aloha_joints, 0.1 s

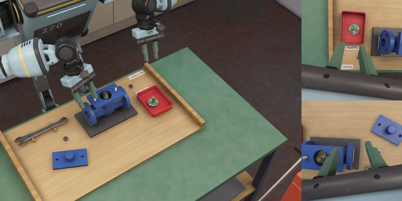R joints 124 36 -81 105 -102 86 53, 566 -130 196, 41 11 -91, 28 -96 0, 55. L joints 132 45 -86 115 -94 88 61, 515 179 216, 38 -6 -92, -17 -99 -1, 30. Torso joints 395. Base. Camera 1468 -558 1341, -52 41 -75, 57 82 5
[2.308, 0.794, -1.493, 2.013, -1.648, 1.539, 1.057, 0.27, 2.168, 0.636, -1.419, 1.832, -1.774, 1.495, 0.918, 0.50, 0.395, 0.000, 0.000, 0.000]

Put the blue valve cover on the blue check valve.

[2.306, 0.794, -1.495, 2.013, -1.650, 1.537, 1.057, 0.27, 2.141, 0.703, -1.445, 1.808, -1.807, 1.464, 0.907, 0.50, 0.396, 0.000, 0.000, 0.000]
